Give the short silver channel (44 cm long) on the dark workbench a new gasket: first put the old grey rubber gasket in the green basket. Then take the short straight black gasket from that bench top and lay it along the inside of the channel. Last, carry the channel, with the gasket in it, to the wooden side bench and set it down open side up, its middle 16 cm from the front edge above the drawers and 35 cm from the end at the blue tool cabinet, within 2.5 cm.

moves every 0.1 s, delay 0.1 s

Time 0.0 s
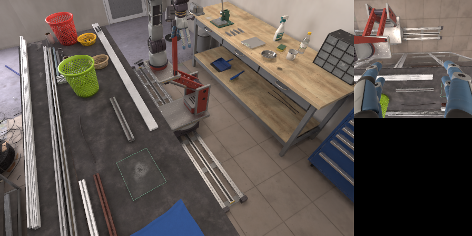C549 R502661549500600500545500411126t518426647i518574647m482574647r482426647e463618632

hold
B500503500
B500510500
B500520500
B500531500
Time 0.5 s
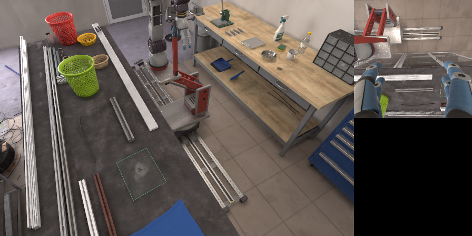C549 R504661546500600500545500411126t518426647i518574647m482574647r482426647e465618629

B500541500
B500549500
B499555500
B499560499
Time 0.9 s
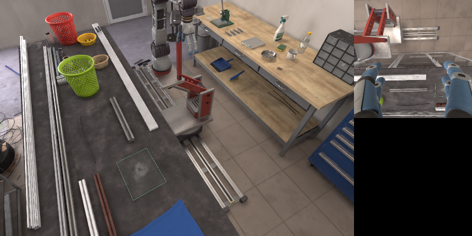C549 R514661528500600500545500411126t518426647i518574647m482574647r482426647e474618611

B500565499
B500567500
B500568500
B499567500
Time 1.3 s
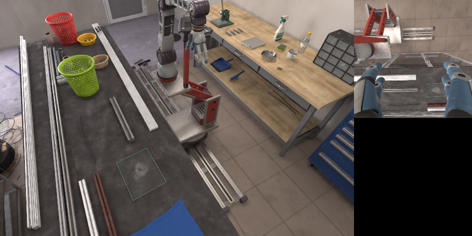C549 R527661502500600500545500411126t518426647i518574647m482574647r482426647e487618585

B499565500
B500561500
B500555499
B500548499
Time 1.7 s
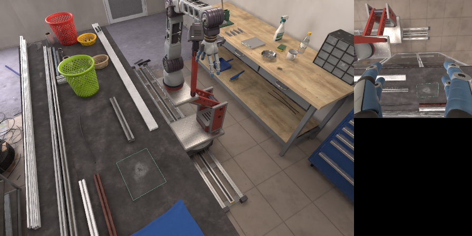C549 R539661478500600500545500411126t518426647i518574647m482574647r482426647e500618561

B500540500
B499532500
B499522500
B500511500
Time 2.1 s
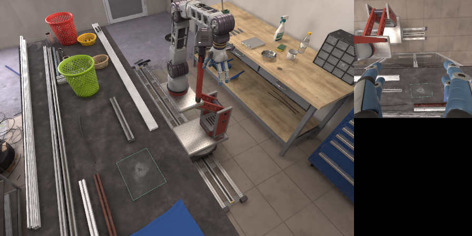C549 R546661465500600500545501411126t518426647i518574647m482574647r482426647e506618548

hold
hold
hold
hold
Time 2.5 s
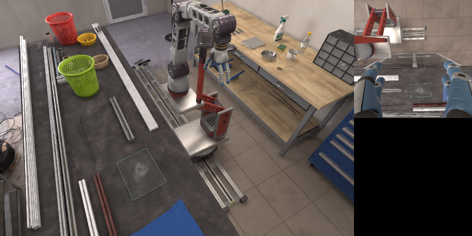C549 R546661465500600500545500411126t518426647i518574647m482574647r482426647e507618548

hold
R490506502500503500500t500503500i500497500m500497500r500503500
R478512503500507500500t500507500i500493500m500493500r500507500
R466517505500510500500t500510500i500490500m500490500r500509500
R459522505500512500500t500510500i500490500m500490500r500510500
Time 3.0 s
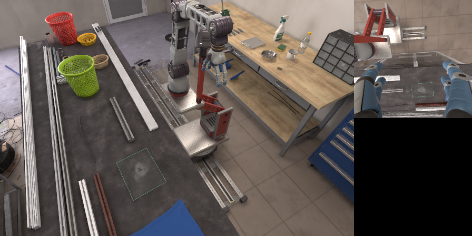C549 R540665466500600500539500408121t518431647i518568647m482568647r482432647e503617553

R454524507500513500500t500509500i500490500m500490500r500510500
R454524507500513500500t500507500i500490500m500490500r500511500
R454524507500511501500t500505500i500489500m500489500r500511500
R453525506500510501500t500505500i500489500m500489500r500511500
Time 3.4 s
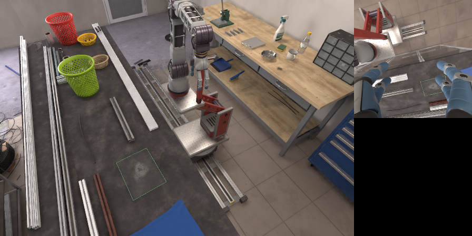C549 R520675469501600500521500402097t518443647i518556647m482556647r482444647e500617562

R453525506500509501500t500506500i500489500m500489500r500511500
R454524507500509501500t500507500i500489500m500489500r500511500
R456523507500511501500t500508500i500496500m500496500r500504500
R457522506500515501500t500509500i500496500m500496500r500504500
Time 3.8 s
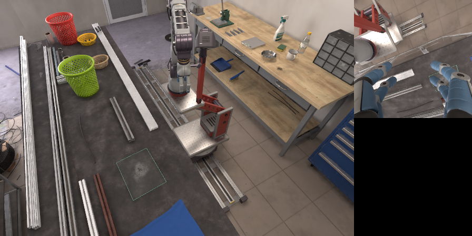C549 R503685472500600501509501400079t518449647i518544647m482544647r482456647e499617566

R456523506500517501500t500509500i500497500m500497500r500503500
R455524506500517501500t500499499i500494499m500494499r500506499
R454524507500517501500t500508499i500481497m500481497r500519497
R454525507500516501500t500502500i500499500m500499500r500501500
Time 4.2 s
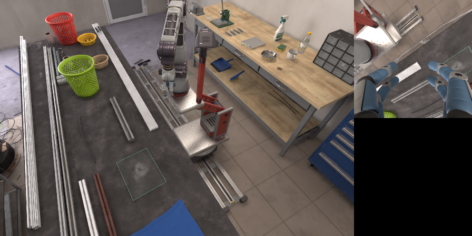C549 R483695475500600501485501401065t518458647i518539647m482539647r482461647e500617566

R454525506500516501500t500507500i500496500m500496500r500504500
R454524506500515501500t500499500i500509501m500509501r500491501
R454525506500515501500t500499500
R453525506500514501500
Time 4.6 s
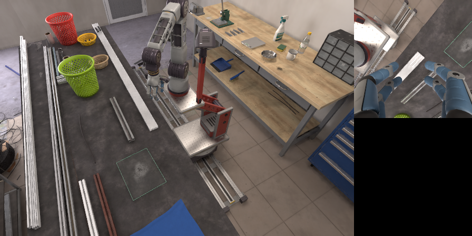C549 R461707479501600500459501409057t518462646i518535646m482535646r482465646e498617560

R453525506500514501500
R454525507500514501500
R454525506500514501500
R453525506500514501500
